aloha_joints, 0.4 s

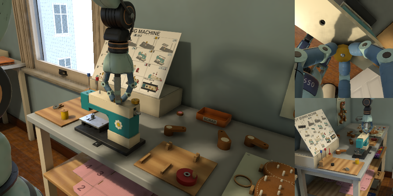R joints -4 9 122 -1 40 85, 373 28 163, 0 0 -100, 16 -99 0, 18, tips 0 -19 146, 15 8 145, -14 9 145. Torso joints 271. Base. Camera -125 -429 435, 76 53 -37, 58 -81 5
[-0.070, 0.163, 2.135, -0.010, 0.703, 1.487, 0.13, 0.000, -0.019, 0.146, 0.015, 0.008, 0.145, -0.014, 0.009, 0.145, 0.271, 0.000, 0.000, 0.000]

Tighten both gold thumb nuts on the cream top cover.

[-0.067, 0.161, 2.135, -0.010, 0.705, 1.510, 0.02, 0.000, 0.007, 0.130, -0.014, -0.008, 0.123, 0.011, -0.010, 0.124, 0.271, 0.000, 0.000, 0.000]
